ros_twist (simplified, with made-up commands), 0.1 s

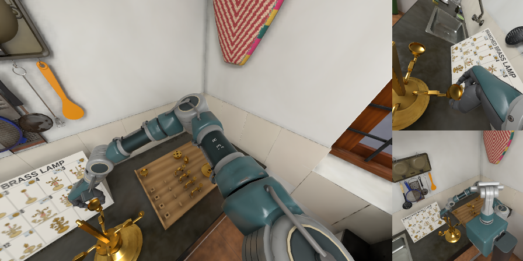R 535 99 180, -5 1 -100, 42 91 -1, 25, tips 14 18 124, 15 70 125, 6 45 63, -10 43 56, -22 42 50. Base. Head -40 38. Camera 121 -58 700, 60 -51 -62, -64 -77 0

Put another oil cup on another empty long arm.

twist: {linear: {x: 0.001, y: 0.001, z: -0.027}, angular: {x: -0.03, y: -0.02, z: 0.00}}
gripper: {position: 0.010}
thumb: {thumb_x: 0.000, thumb_y: 0.000, thumb_z: 0.000}
index: {index_x: 0.000, index_y: 0.000, index_z: 0.000}
middle: {middle_x: 0.000, middle_y: 0.000, middle_z: 0.000}
ring: {ring_x: 0.000, ring_y: 0.000, ring_z: 0.000}
little: {little_x: 0.000, little_y: 0.000, little_z: 0.000}
cmd_vel: {linear: {x: 0.000, y: 0.000}, angular: {z: 0.00}}
head: {pan: 0.00, tilt: 0.00}
